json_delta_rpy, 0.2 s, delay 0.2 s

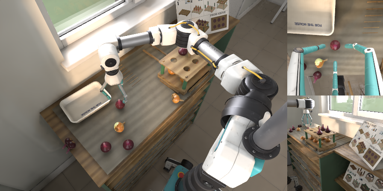R 573 -82 119, -1 0 -100, -68 -73 0, 77, tips 0 -45 199, 39 23 199, -39 23 199. Base. Camera 136 308 969, 32 -46 -83, -83 -56 -1

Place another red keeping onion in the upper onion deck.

{}
